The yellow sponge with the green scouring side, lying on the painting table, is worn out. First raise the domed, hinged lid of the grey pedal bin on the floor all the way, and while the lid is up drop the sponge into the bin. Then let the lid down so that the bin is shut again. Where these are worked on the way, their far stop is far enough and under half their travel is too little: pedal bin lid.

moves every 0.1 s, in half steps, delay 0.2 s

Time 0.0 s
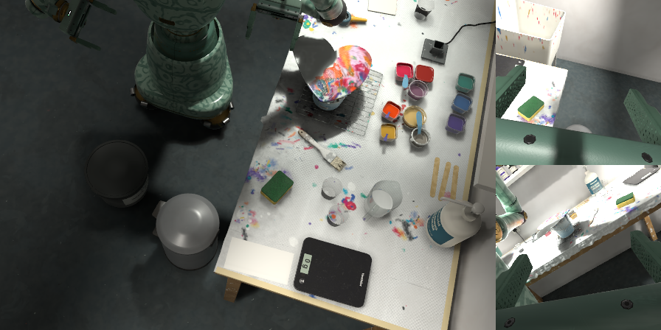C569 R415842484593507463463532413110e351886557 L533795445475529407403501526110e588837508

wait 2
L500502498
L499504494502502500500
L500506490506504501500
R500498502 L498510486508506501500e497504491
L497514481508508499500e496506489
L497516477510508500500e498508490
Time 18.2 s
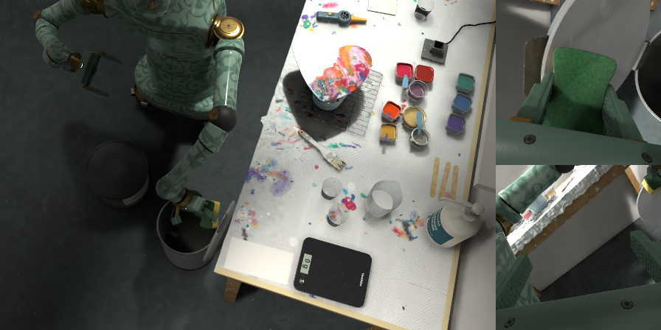C569 R412901477593509464464544418110e335930555 L494954369563572473436569534050e503878431

hold
L482510509499502504500
L460526520498504510500
L441544527498504514500
L433558530497506518500
L439574527495508521500
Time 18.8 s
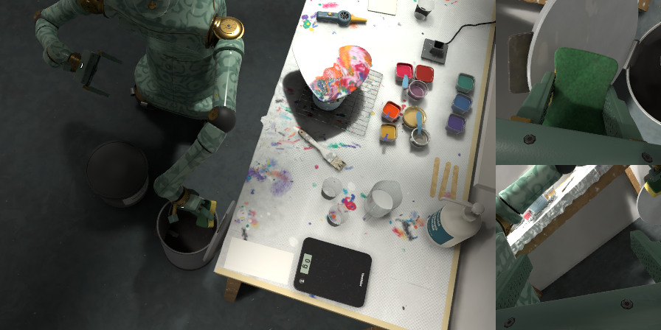C569 R412901477593509464464544418110e335930555 L488958372559575471433566534050e502881431

L453588519495510521500
L466596509497510522500
L477600503496508524500
L484600502496508524500
L486598500495510521500
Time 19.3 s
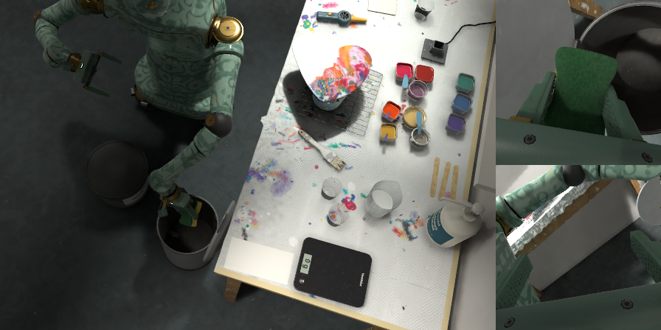C569 R412901477593509464464544418110e335930555 L474981377541584465424553538050e501897433

L488588498495508519500
L490574498495506517500
L492556499496506514500
L496538499498504510540
L498518500499502506540
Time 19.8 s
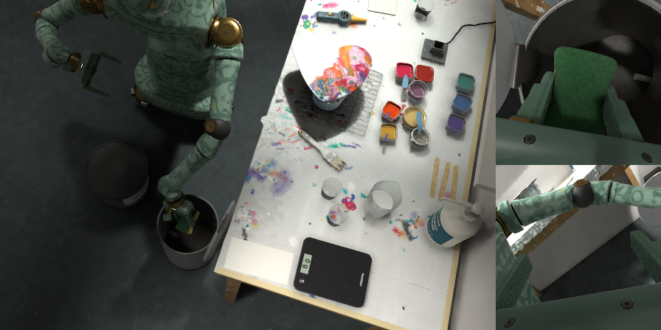C569 R412901477593509464464544418110e335930555 L470999378522589460418539542050e499913440

L500504500498502502537
hold
hold
hold
hold
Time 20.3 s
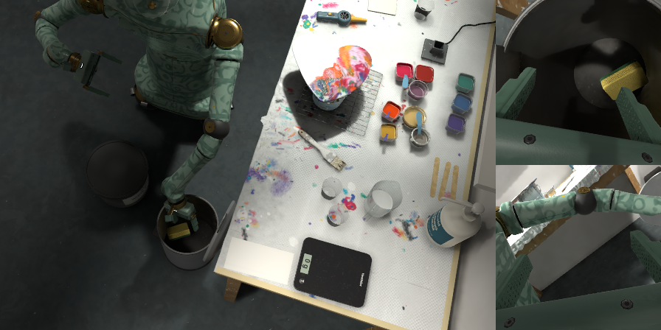C569 R412901477593509464464544418110e335930555 L470999377519589459418537543090e499915441

hold
hold
hold
L507474497501498494513
L515444496500498490500
L523418495498496486500
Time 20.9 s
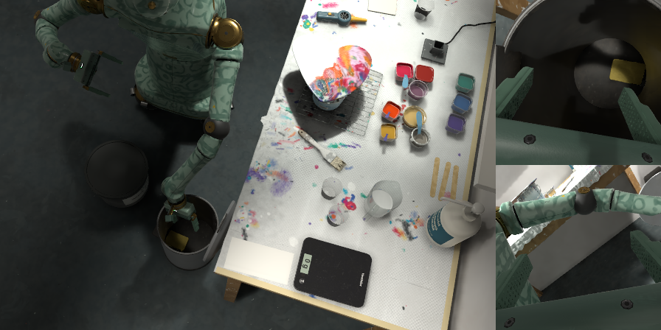C569 R412901477593509464464544418110e335930555 L470999377519589459418538543107e500913440

L529402492499494480500
L529392492499494478500
L529390492499494478500
L531390493499494478500
L531392493499494478500
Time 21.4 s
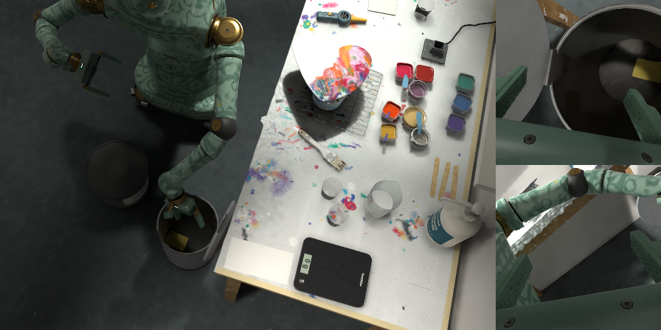C569 R412901477593509464464544418110e335930555 L477984375536584459424552539108e506894432

L531390493499494478500
L532392491499494478500
L541400486499494478500
L551420482501494480500
L559470475500496488500
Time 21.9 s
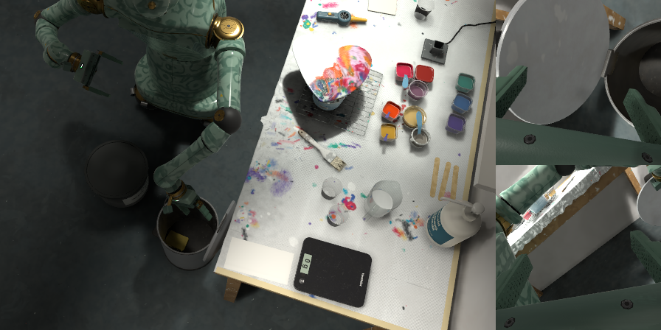C569 R412901477593508464464544418110e335930555 L486955373554574460434567534108e508875430

L559520473
L550540475
L542538480
L533532485
L522524489500500500478
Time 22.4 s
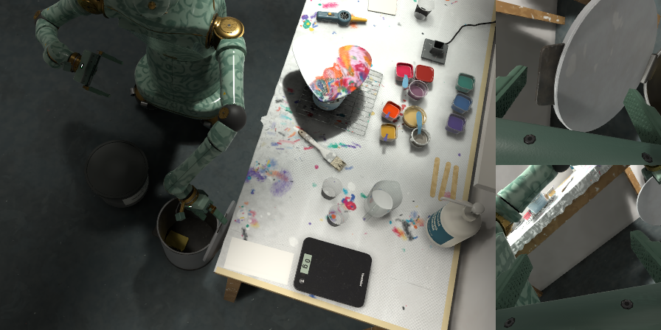C569 R412901477593509464464544418110e335930555 L500954366560570461439572533108e512878431

L495504503498502502500
L465486519495504503469
L437482531495506503500
L417488542495508503492
L408494547493508505500
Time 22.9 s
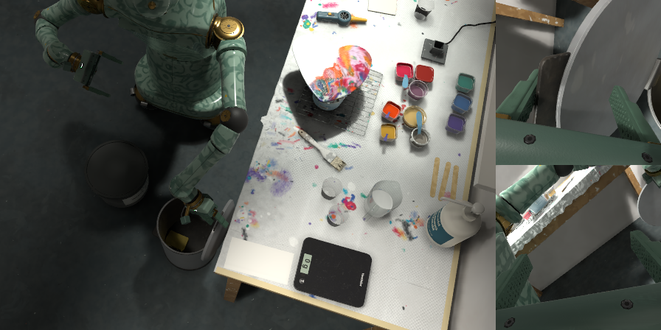C569 R412901477593509464464544418110e335930555 L499956367559570459438571533067e511878431

L410508545493508505500
L412522543493508505500
L414530543493508505515
L421544542493508505500
L427556537493508505526
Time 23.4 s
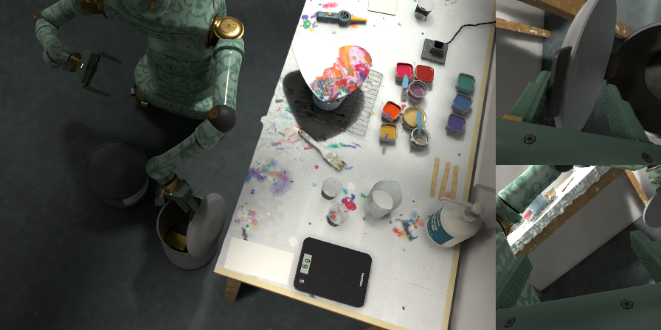C569 R412901477593509464464544418110e335930555 L474959379552569450438571533059e499879431

L436568533493508507500
L445576526493510507513
L457588520493510505500
L465590517493508505500
L478584513493508505500
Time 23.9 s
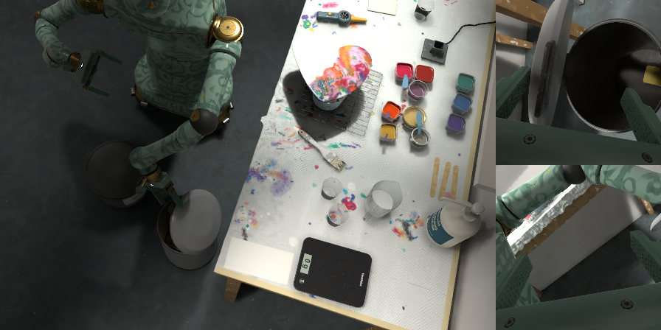C569 R412901477593509464464544418110e335930555 L457975388544569442436569534102e487891434

L487574506493508505500
L493558503495506503500
L498544502497504504503
L500530500
L502522500498502502500
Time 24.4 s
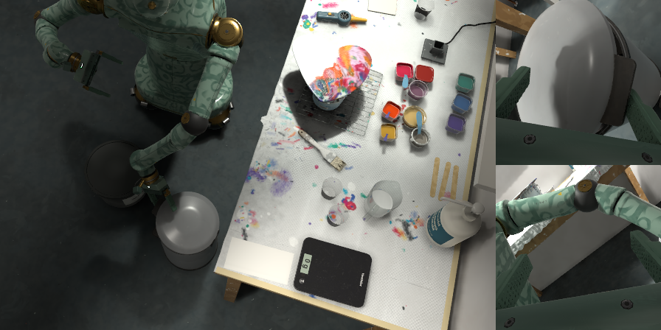C569 R412901477593509464464544418110e335930555 L450998391537567436436569534103e479912444

L502514498
L502510498
L502508498
L502506498
L502504498
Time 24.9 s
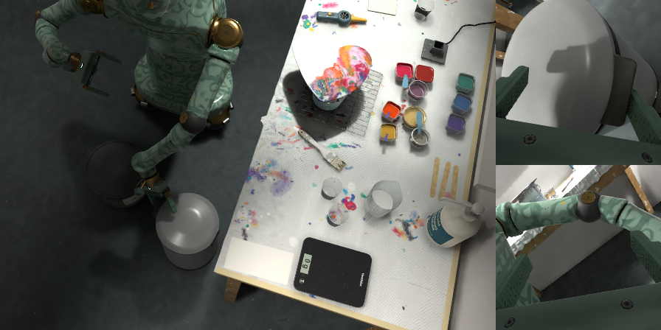C569 R412901477593509464464544418110e335930555 L450999391536567435435568534105e478916447

L502506498
L504506499
L504506501
L502506500
L500506500
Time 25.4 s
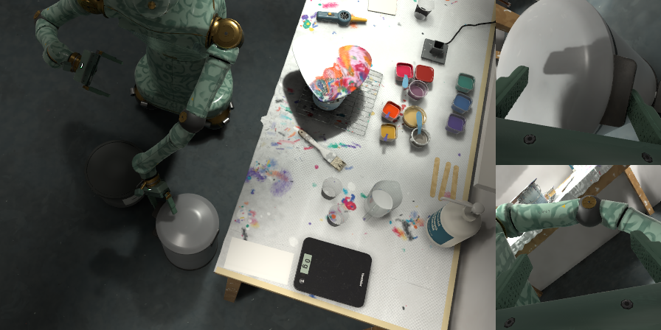C569 R412901477593509464464544418110e335930555 L450999391536567435435568534105e478918449

L500506500
L502506500
L502506500
L498504502500502500505
L488494512
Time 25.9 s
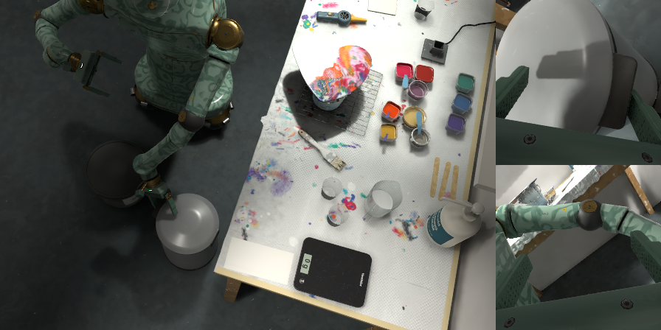C569 R412901477593509464464544418110e335930555 L450999390536567435435568534105e477920451

L474480524500500500500
L465454533501498504500
L460434538505500509500
L469418532508500515500
L480412523511498520500
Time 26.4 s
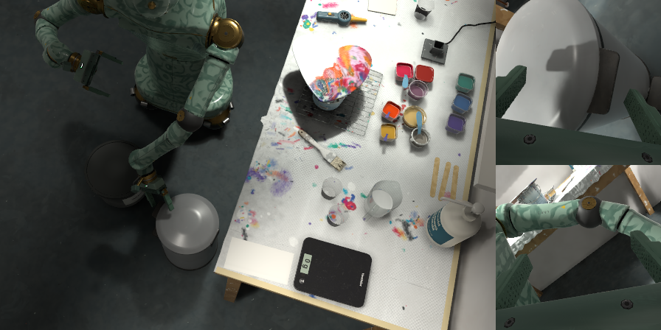C569 R412901477593509464464544418110e335930555 L444999396534568435434566535110e477912445

L487420516509498518500
L490438513508500513500
L495466507
hold
hold
